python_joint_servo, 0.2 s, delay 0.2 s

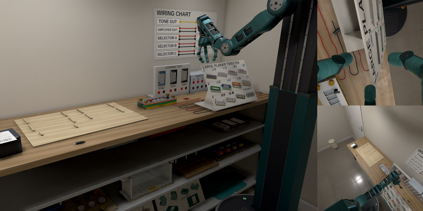R joints 83 46 84 -28 -111 -157, 87 -481 299, -5 28 -96, 57 80 20, 60, tips 0 -38 153, 33 19 152, -33 19 152. Torso joints 833. Base. Camera 1184 828 503, -47 -83 -29, -87 49 2
arm.servo_j([1.451, 0.799, 1.467, -0.490, -1.942, -2.746])
arm.gripper.move(0.060)
arm.move_thumb(0.000, -0.038, 0.153)
arm.move_index(0.033, 0.019, 0.152)
arm.move_middle(-0.033, 0.019, 0.152)
torso.move(0.833)
base.move(0.000, 0.000, 0.000)

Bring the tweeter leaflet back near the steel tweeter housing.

arm.servo_j([1.635, 0.987, 1.008, -0.585, -1.849, -2.666])
arm.move_middle(-0.033, 0.020, 0.152)
